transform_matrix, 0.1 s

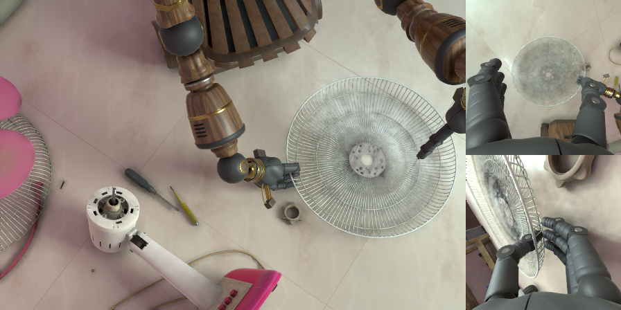R 460 -19 31, 10 70 -71, -11 -70 -70, 0, tips 0 -10 143, 23 6 146, 0 6 146, -23 7 146. L 608 257 383, 18 -4 -98, -2 -100 4, 126, tips 0 76 145, 23 -74 147, 0 -74 147, -23 -74 147. Camera 893 -391 1709, -30 14 -94, 36 93 2
right matrix: 0.989 -0.112 0.099 0.460 -0.149 -0.701 0.697 -0.019 -0.009 -0.704 -0.710 0.031; gripper: 0.000; thumb: 0.000 -0.010 0.143; index: 0.023 0.006 0.146; middle: 0.000 0.006 0.146; ring: -0.023 0.007 0.146
left matrix: 0.983 -0.018 0.182 0.608 -0.011 -0.999 -0.041 0.257 0.182 0.039 -0.982 0.383; gripper: 0.126; thumb: 0.000 0.076 0.145; index: 0.023 -0.074 0.147; middle: 0.000 -0.074 0.147; ring: -0.023 -0.074 0.147

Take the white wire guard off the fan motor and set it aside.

right matrix: 0.989 -0.113 0.100 0.459 -0.150 -0.700 0.698 -0.019 -0.009 -0.705 -0.709 0.029; thumb: 0.000 -0.012 0.143; index: 0.023 0.007 0.146; middle: 0.000 0.008 0.146; ring: -0.023 0.008 0.146
left matrix: 0.983 -0.018 0.182 0.607 -0.011 -0.999 -0.041 0.257 0.182 0.039 -0.982 0.383
